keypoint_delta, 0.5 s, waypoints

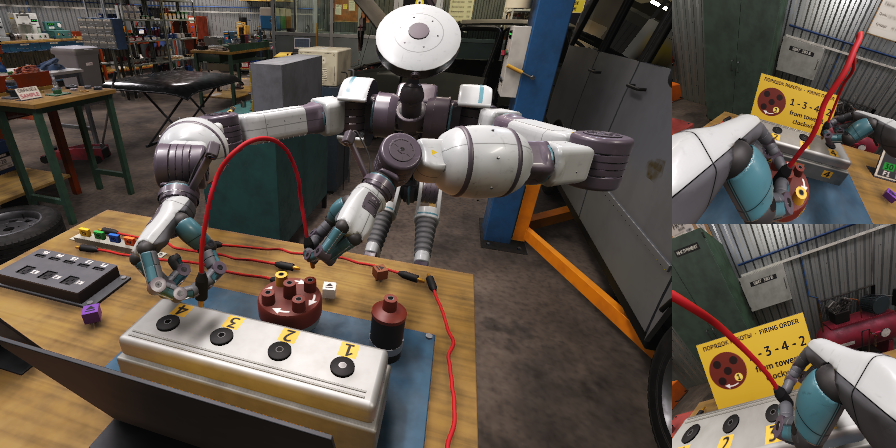R -194 368 464, 60 66 -46, -59 -3 -81, 5, tips 23 38 133, 28 69 136, 8 56 79. L -42 377 594, -72 69 -7, -8 1 100, 4, tips 21 -38 133, 27 -68 138, 9 -56 78. Base. Camera 536, 1 47 88, 100 -2 0

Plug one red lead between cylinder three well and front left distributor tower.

R527515471508481483512482491t505515494i503484489m500500500 L504509488492490494492490503t504490496i502512493m500499499 B500500500
